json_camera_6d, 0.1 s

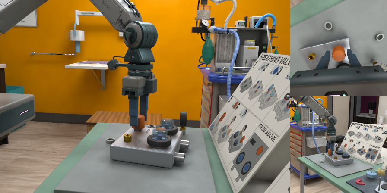R -18 62 756, -2 98 19, 41 -17 90, 48. Base. Camera 290, 3 -98 -20
{"arm": {"position": [-0.018, 0.062, 0.756], "rotation": [-0.911, -0.102, 0.400, 0.412, -0.168, 0.896], "gripper": 0.048}, "base": [0.000, 0.000, 0.000]}

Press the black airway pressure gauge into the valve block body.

{"arm": {"position": [-0.018, 0.062, 0.756], "rotation": [-0.910, -0.102, 0.402, 0.414, -0.168, 0.895], "gripper": 0.048}, "base": [0.000, 0.000, 0.000]}
